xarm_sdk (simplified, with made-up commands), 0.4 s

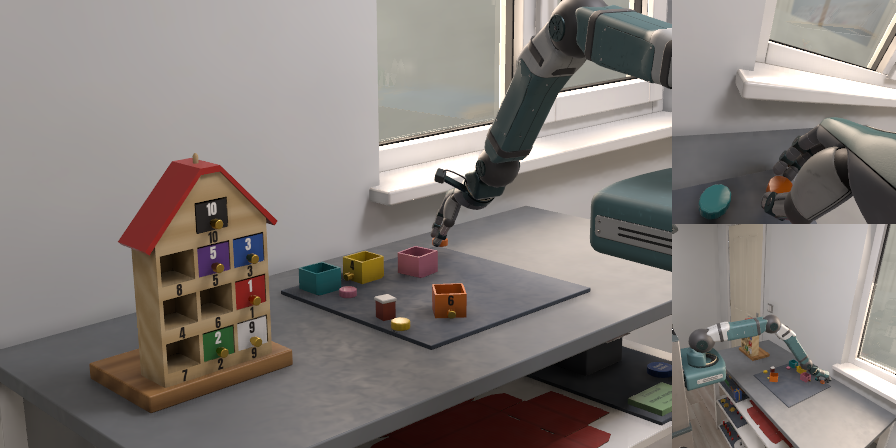R 784 -146 46, 36 27 -89, 75 -66 10, 23, tips 16 28 124, 21 65 125, 4 68 126. Base. Camera -755 1270 638, 77 -58 -26, -61 -79 -3
arm.set_servo_cartesian([784.3, -146.4, 46.4, 173.5, -26.0, 51.3])
arm.set_gripper_position(207)
arm.move_thumb(15.6, 28.1, 124.0)
arm.move_index(20.6, 64.9, 124.5)
arm.move_middle(3.8, 68.1, 125.5)
base.move(0.0, 0.0, 0.0)

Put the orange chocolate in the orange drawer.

arm.set_servo_cartesian([710.3, -83.1, 84.6, 173.8, -26.0, 55.1])
arm.set_gripper_position(65)
arm.move_thumb(14.8, 31.2, 123.9)
arm.move_index(20.6, 63.6, 124.5)
arm.move_middle(3.8, 64.0, 124.5)
